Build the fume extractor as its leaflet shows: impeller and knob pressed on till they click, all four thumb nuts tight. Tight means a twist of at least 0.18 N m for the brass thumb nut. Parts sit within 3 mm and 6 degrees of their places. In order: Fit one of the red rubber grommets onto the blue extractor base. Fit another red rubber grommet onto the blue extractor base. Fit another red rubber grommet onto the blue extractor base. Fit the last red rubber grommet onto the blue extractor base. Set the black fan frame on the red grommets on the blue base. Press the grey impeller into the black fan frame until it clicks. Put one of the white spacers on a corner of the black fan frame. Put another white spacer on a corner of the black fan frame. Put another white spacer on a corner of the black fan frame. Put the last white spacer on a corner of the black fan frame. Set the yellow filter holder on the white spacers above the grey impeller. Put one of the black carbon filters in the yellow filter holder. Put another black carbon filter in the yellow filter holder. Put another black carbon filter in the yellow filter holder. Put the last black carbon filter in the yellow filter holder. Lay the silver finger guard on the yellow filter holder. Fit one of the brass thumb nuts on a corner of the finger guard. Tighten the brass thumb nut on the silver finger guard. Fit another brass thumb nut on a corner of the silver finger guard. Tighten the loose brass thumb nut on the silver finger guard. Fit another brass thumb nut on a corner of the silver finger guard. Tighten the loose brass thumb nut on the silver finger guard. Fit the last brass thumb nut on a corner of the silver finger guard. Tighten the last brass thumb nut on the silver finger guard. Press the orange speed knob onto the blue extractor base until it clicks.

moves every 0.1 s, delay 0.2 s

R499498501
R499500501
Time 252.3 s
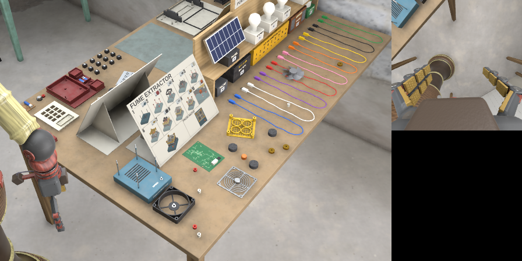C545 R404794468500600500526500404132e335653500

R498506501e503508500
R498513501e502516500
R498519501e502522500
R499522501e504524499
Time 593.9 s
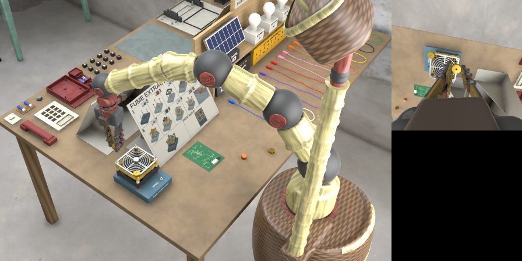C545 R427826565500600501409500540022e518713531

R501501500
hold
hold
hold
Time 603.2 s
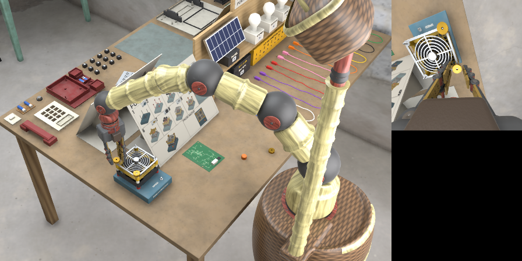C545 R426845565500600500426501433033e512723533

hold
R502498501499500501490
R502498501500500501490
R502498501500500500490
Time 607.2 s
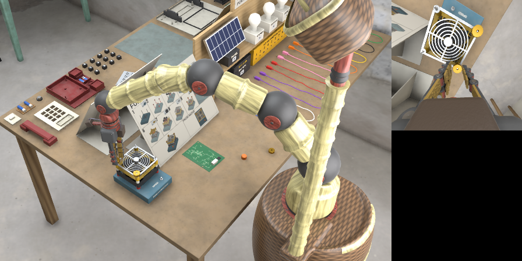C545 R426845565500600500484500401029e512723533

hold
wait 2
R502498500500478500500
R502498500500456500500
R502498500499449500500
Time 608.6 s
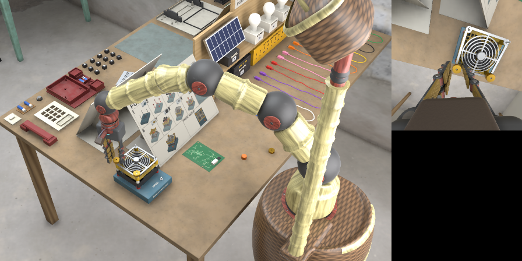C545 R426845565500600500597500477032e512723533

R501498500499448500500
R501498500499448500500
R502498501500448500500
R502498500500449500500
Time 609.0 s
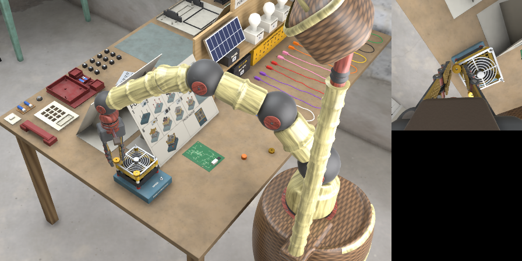C545 R426845565500600500590500544032e512723533

R502498500500449500500
R501498500500448500500
R501498500500448500500
R502498500500448500500
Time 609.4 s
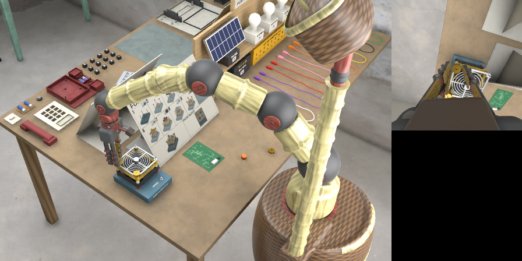C545 R426845565500600500524500597032e512723533

R502498500500448500500
R502498500500448500500
R501498500500448501500
R501498500500448501500
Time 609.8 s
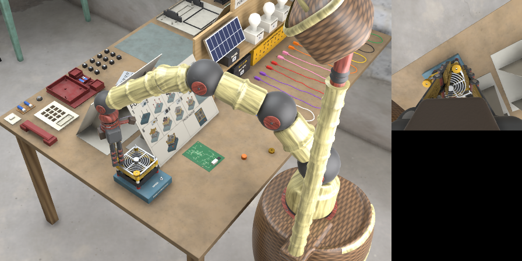C545 R426845565501600500448500586032e512723533

R502498500500448500500
R502498500500448500500
R502498500500449500500
R502498500500449500500
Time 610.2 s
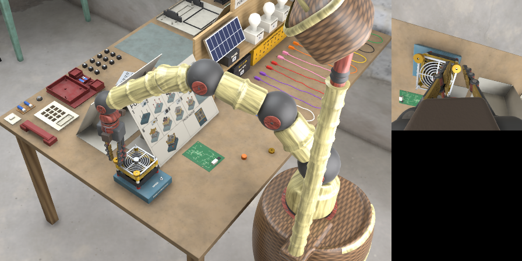C545 R426845565500600500403500524032e512723533

R501498500500448500487
R501498500500448500500
R502498500500452500500
R502498500500470500500
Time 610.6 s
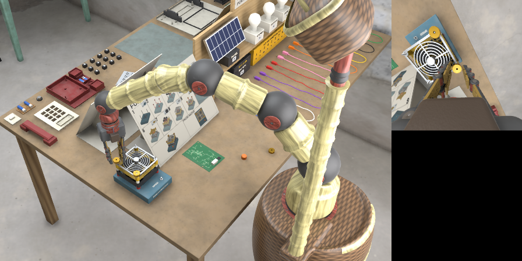C545 R426845565500600500409500458032e512723533

R502498500500489500500
hold
R502498501500500500490
R502498501500500500490
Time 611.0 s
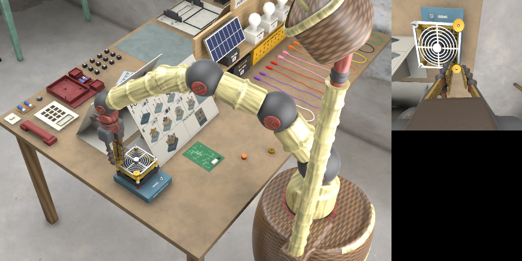C545 R426845565500600500447500416023e512723533

R503498501500504500490
R503498501500524500500
R503498501500545500500
R503498501500555500500
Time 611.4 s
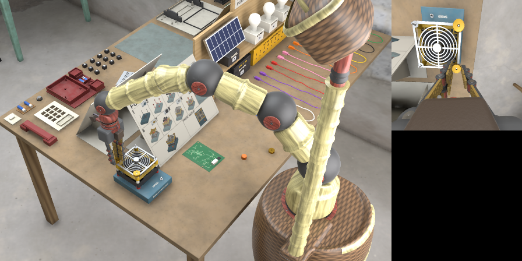C545 R426845565500600500445500416023e512723533

R503498501500557500500
R503498501500557500500
R503498500500557500500
R502498500500557500500
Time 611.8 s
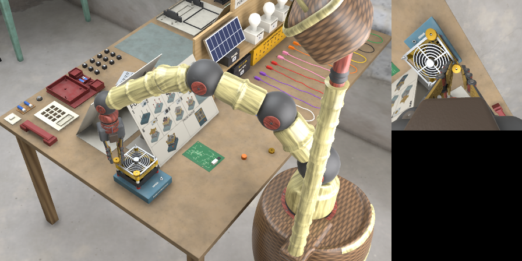C545 R426845565500600500403500475022e512723533

R502498500500556500500
R502498500500556500500
R502498500500556500500
R502498500500556500500
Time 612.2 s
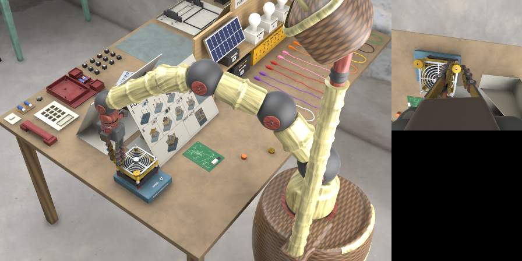C545 R426845565500600500417500555022e512723534

R502498500500556500500
R502498500500556500500
R501498500500556500500
R501498500500555500500
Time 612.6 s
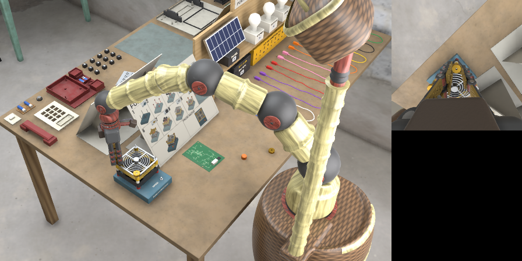C545 R426845565500600500486500599022e512723534

R501498500500555500500
R501497500501556500500
R501497500501556500500
R501497501500556500500
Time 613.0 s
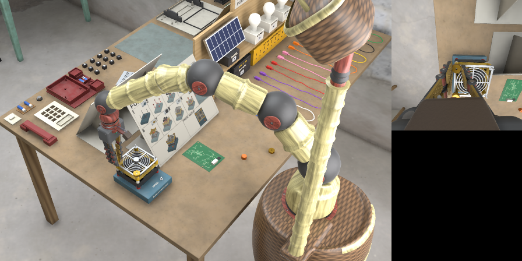C545 R426845565500600500564500577022e512723534

R501497501500556500500
R501497501501555500500
R501497501501555500500
R501497501501556501500
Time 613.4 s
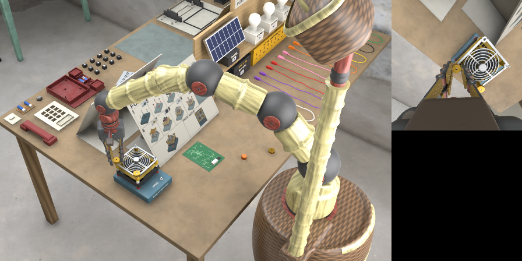C545 R426845565500600499599500514022e512723534

R501497501501556501500
R501497501500556500500
R501497501500556500510
R502497501501555500506
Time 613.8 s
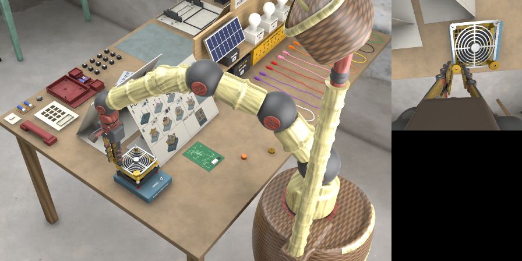C545 R426845565500600500570500428022e512723533

R502497501501551500509
R502497501501533500500
hold
hold
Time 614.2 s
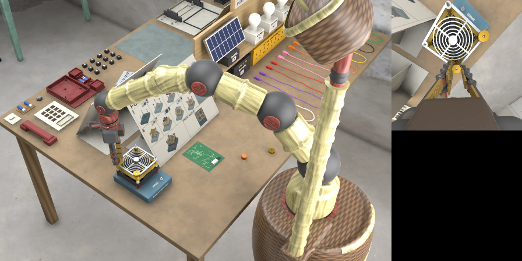C545 R426845565500600500496500400022e512723533

hold
hold
hold
hold
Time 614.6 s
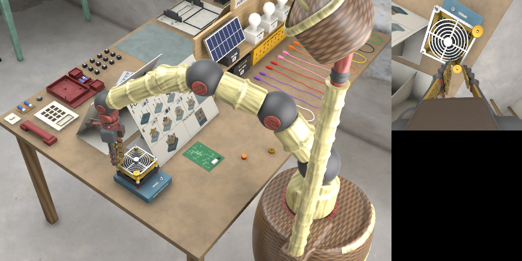C545 R426845565500600500485500401032e512723533

hold
R502498501499477501500
R502498501499454500500
R502498500500445500500
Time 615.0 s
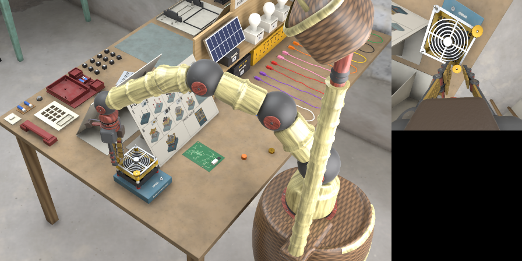C545 R426845565500600500490500401032e512723533

R501498499500444500500
R501498500500444500500
R502498500500445500500
R502499500500445500500
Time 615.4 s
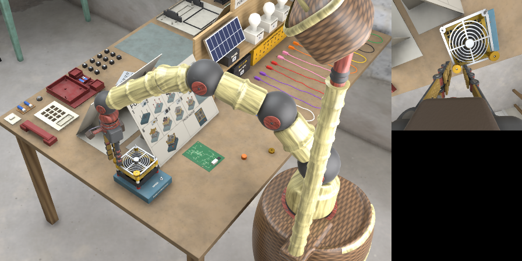C545 R426845565500600500557500418032e512723533

R502499500500444500500
R501498500499444500500
R502498500499445500500
R502498501500445500500
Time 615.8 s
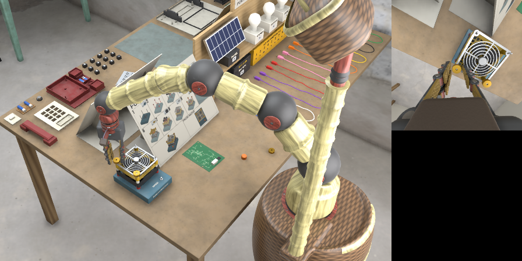C545 R426845565500600500600500498032e512723533

R502498500500444500500
R501498500500444500500
R501498500500445500500
R502498500500445500500
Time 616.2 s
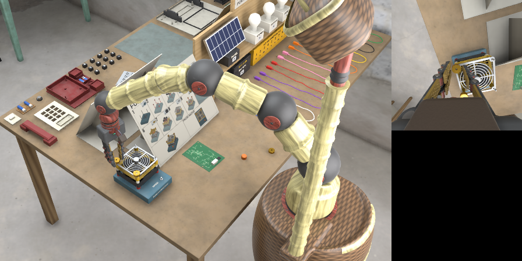C545 R426845565500600500576500566032e512723533

R502498500500444500500
R502498500500444500500
R501498500500444500500
R501498500500445500500
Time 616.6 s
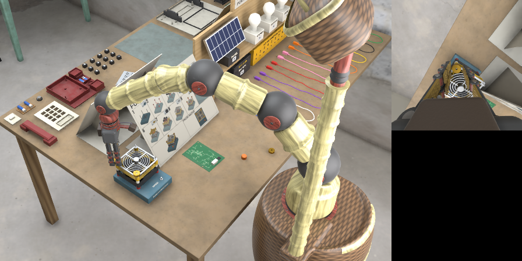C545 R426845565500600500491500600032e512723533

R502499500500445500500
R502499500500444500500
R502498500500444500500
R501497500500445500500
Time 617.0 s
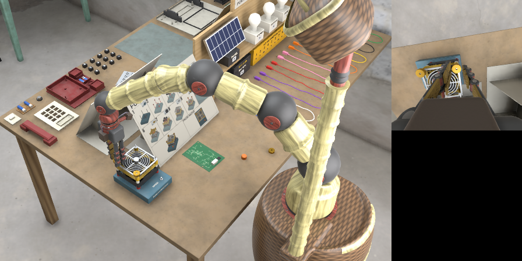C545 R426846565500600500420500560032e512723533

R501498500499445500500
R502498500499444500500
R502499500500444500487
R502498500500444501500
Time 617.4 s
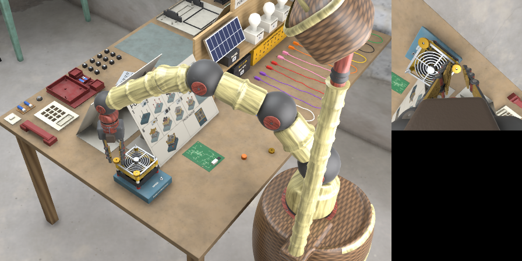C545 R426845565500600500402500481032e512723533

R502498500500448500500
R502498500500468500500
R501498500500489500500
hold
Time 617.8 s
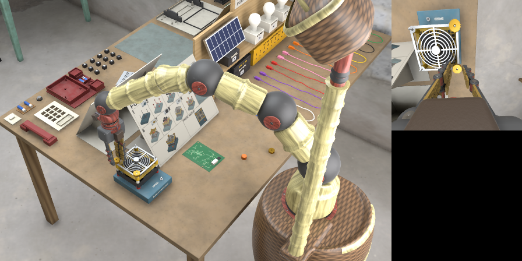C545 R426846565500600500438500421031e512723533

R502498501500500500490
R502498501500500500490
R502498501500504500490
R502498501500524501500
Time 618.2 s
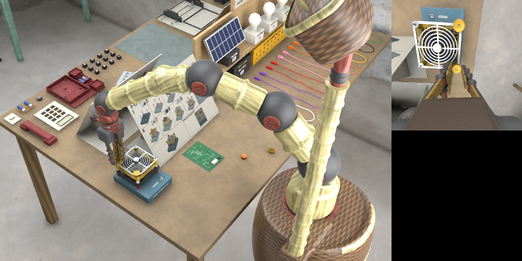C545 R426846565500600500447500415023e512723533

R502498501500545501500
R502498501500554500500
R502498501500556500500
R502498501500557500500
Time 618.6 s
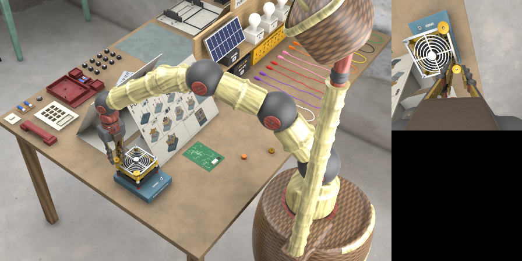C545 R426846565500600500422500438022e512723533

R502498501500557500500
R502498501500556500500
R502498501500556500500
R502498501500557500500
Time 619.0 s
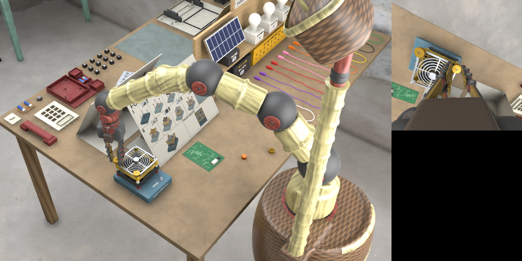C545 R426846565500600500401500517022e512723534

R502498501500557500500
R502498501500556500500
R502498501500556500500
R502498501500557500500
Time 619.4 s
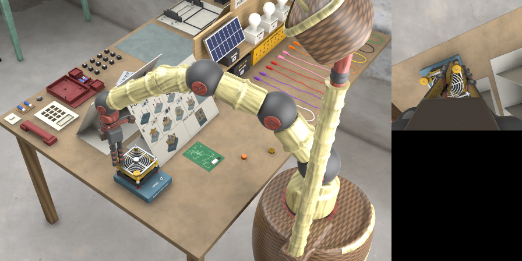C545 R426846565500600500446500584022e512723534

R502498500500557500500
R502498500500557500500
R502498501500556500500
R502498501500555500500
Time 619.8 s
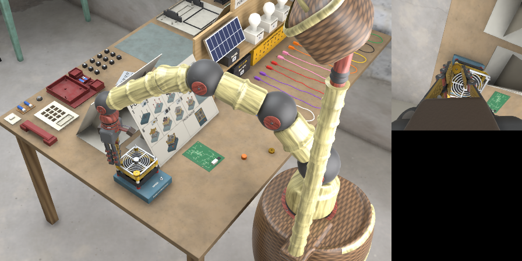C545 R426846565500600500537500593022e512723533

R502498501500556500500
R502498501500556500500
R501498501500556500500
R501498501500556500500
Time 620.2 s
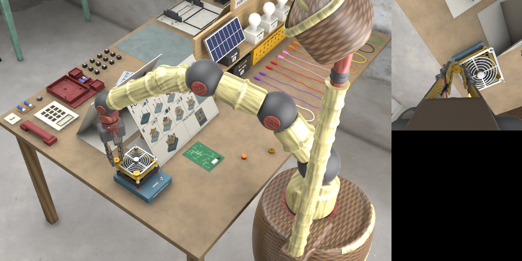C545 R426846565500600500590500544022e512723534

R501497501501555500500
R501497501501555500500
R501497501500556500500
R501497501500556501500
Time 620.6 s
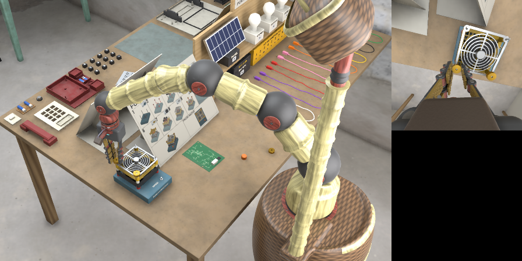C545 R426846565500600500593500463022e512723534

R501497501501556501510
R501497501501556500506
R501497501500552500509
R501497501500532500500
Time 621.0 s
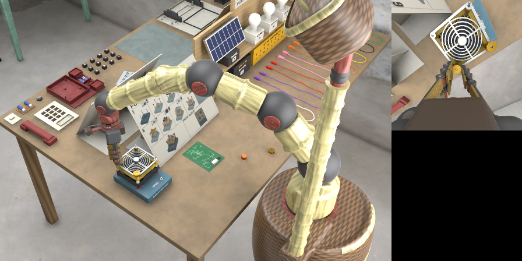C545 R426846565500600500524500403022e512723534

R502497501501511500500
hold
R501499499500500501500
hold
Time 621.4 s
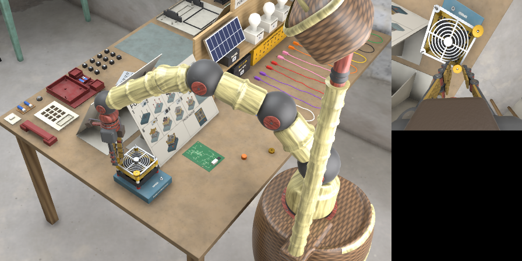C545 R426845565500600500485500401031e512723534

R502498500
hold
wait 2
R501498500500477500500
R501498500500454500500
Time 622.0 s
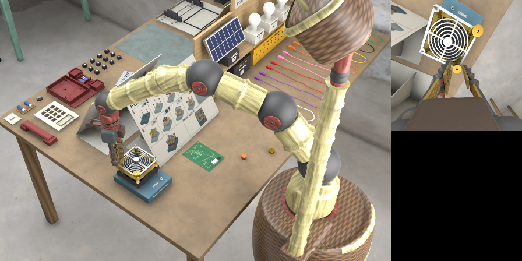C545 R426846565500600500485500401032e512723533

R502498500500446500500
R502498500500446500500
R502498500500446500500
R502498500500446500500
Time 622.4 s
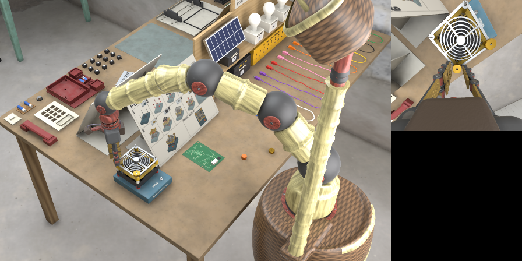C545 R426846565500600500528500404032e512723533

R502498500500445500500
R501498500500445500500
R501498500500446500500
R502498500500446500500
